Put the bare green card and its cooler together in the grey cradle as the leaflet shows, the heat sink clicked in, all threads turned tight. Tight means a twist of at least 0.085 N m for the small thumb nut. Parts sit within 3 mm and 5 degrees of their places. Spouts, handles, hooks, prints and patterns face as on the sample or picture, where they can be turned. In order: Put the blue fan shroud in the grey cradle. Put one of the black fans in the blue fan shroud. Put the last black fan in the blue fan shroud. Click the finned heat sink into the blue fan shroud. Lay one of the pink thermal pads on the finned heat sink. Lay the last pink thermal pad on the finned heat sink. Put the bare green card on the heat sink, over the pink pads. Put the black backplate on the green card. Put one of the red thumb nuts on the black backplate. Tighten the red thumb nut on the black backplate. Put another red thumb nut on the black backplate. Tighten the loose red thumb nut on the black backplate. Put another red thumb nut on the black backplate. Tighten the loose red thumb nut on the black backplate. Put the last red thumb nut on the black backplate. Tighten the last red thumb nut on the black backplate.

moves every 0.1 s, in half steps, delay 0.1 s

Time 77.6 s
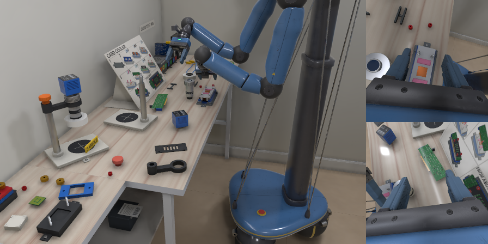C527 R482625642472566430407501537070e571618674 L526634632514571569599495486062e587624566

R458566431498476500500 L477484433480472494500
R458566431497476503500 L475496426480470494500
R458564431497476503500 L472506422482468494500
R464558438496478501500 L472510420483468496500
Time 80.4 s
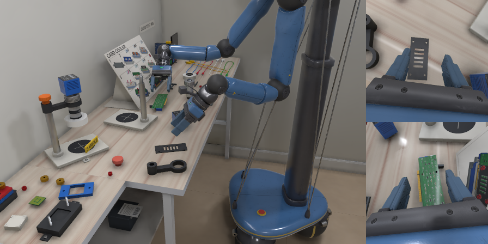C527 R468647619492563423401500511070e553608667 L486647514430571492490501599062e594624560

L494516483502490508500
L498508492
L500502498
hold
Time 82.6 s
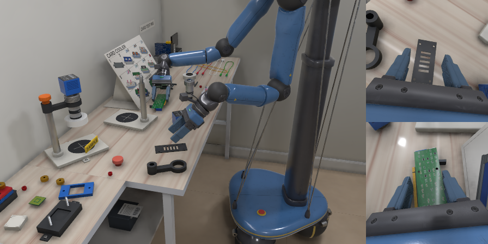C527 R467658615491563423401499511058e551607666 L485650512428568489486500599062e594624560

hold
R500498500500500500493
R500498500500500500504
hold
hold
R500500500
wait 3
R500492500 L498504500
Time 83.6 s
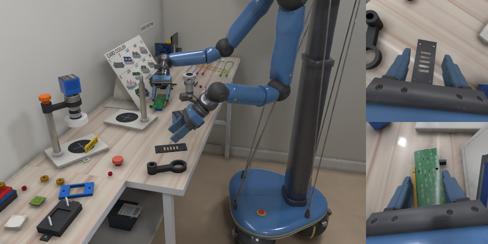C527 R468658615491563423401500511058e551607666 L485650512428568489486500599062e594624560

R500484502 L496512501
R502472502 L492520500
R504458501 L489526498
R511442502 L489532498
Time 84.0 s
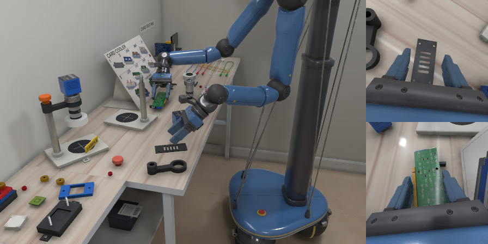C527 R468653615491563423401499511058e553608666 L484653512428568489486500599062e593624559

R520430506500502500500 L489532498
R537430510500504500500 L491526498
R552434515500504500500 L496518499
R570448519500504498500 L500510500
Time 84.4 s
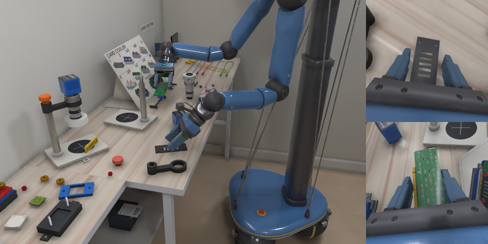C527 R475637618489563424401499514058e561613667 L481660511428568489486500599062e592624559

R583464525498504498500 L502504502500500500483
R594478528498506498500
R601488529500506500500 L500500500
R603492528500504500500
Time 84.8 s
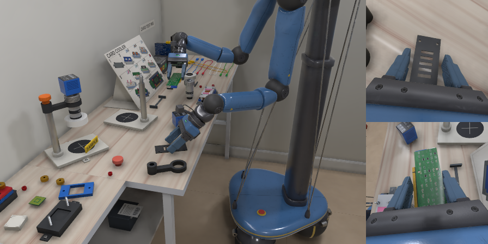C527 R493631623486563424402500518058e579621669 L482661511428568489486500599062e592624559

R603494530500504498500
R603496530498504498500
R601500529498504500500
R592512527500504500500
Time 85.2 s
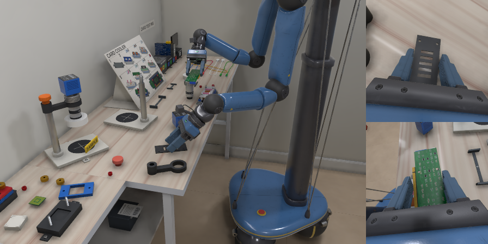C527 R515630630483563424402499522058e602624670 L481661511428568490486500599051e592624559

R583528523500504498500 L500500500500500500493
R567540518500504498500 L500500500500500500504
R548546514500504500500
R531542510
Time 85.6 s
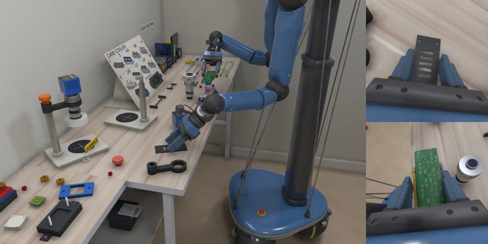C527 R532636635480563425403500525058e621623667 L482661511428568490486500599051e592624559

R518530506500502500500
R507516503
hold
hold
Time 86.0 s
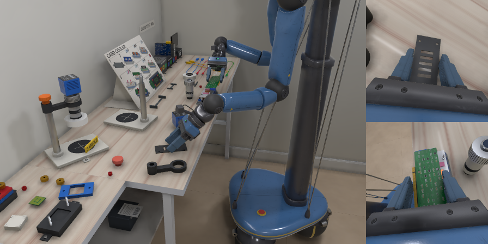C527 R536642636479563425404500527058e625622666 L481661511428568490486500599051e592624559

R500498500
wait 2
R495502495
R489504486
R480506476
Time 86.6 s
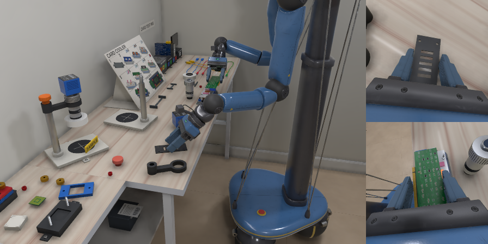C527 R535642635479563425404500527058e624623666 L481661511428568490486500599051e592624559

R473508469
R468510468
R470512468
R478514476
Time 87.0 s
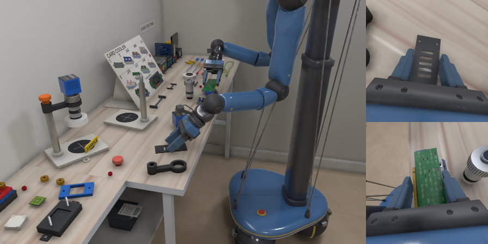C527 R529645628479563425404500527058e618624669 L481661511428568490486500599051e592624559

R489516486
R494516493
R498516498
R500514500
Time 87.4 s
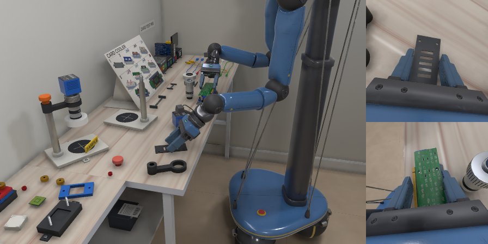C527 R526648625479563425404500527058e617624669 L481661511428568490486500599051e592624559

R500510500
R500508500
R500506500
hold
